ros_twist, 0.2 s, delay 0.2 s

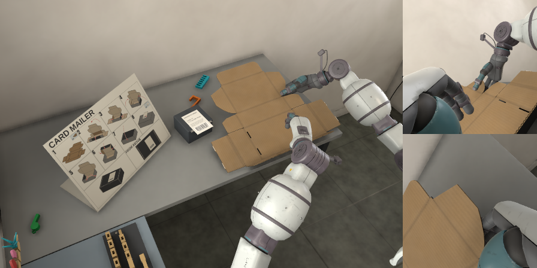R 976 -26 77, -5 98 -17, 62 -10 -78, 46, tips 21 25 153, 30 91 154, 6 91 154. L 717 98 126, 46 -16 -87, -79 37 -49, 56, tips 21 -20 153, 30 -97 154, 5 -97 154. Base. Camera 90 745 1081, 61 -27 -75, -41 -91 0

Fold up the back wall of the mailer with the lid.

right_twist: {linear: {x: 0.000, y: 0.000, z: 0.000}, angular: {x: 0.00, y: 0.00, z: 0.00}}
right_gripper: {position: 0.045}
right_thumb: {thumb_x: 0.000, thumb_y: 0.000, thumb_z: 0.000}
right_index: {index_x: 0.000, index_y: 0.000, index_z: 0.000}
right_middle: {middle_x: 0.000, middle_y: 0.000, middle_z: 0.000}
left_twist: {linear: {x: 0.089, y: -0.024, z: -0.021}, angular: {x: 0.74, y: -0.31, z: -0.82}}
left_gripper: {position: 0.066}
left_thumb: {thumb_x: 0.000, thumb_y: 0.000, thumb_z: 0.000}
left_index: {index_x: 0.000, index_y: 0.000, index_z: 0.000}
left_middle: {middle_x: 0.000, middle_y: 0.000, middle_z: 0.000}
cmd_vel: {linear: {x: 0.000, y: 0.000}, angular: {z: 0.00}}
